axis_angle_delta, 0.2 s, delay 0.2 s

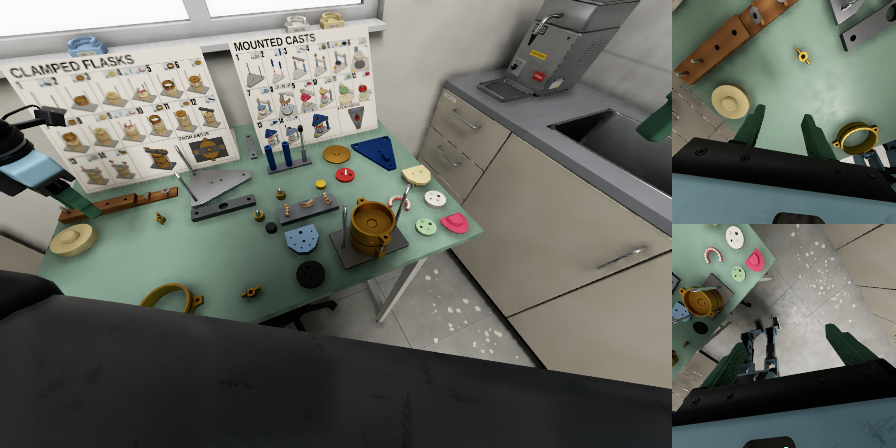R 395 -308 1233, 0 0 -100, 0 -100 0, 110. L 379 540 1010, 0 1 -100, -26 -97 -1, 52. Base. Head 8 54. Camera 168 10 1342, 58 8 -81, 14 -99 0

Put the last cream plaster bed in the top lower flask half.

left position: -1.3 9.4 -1.9; rotation: 0.11 0.03 0.99 0.7
base: 0.0 0.0 0.0
head: -0.2 0.0
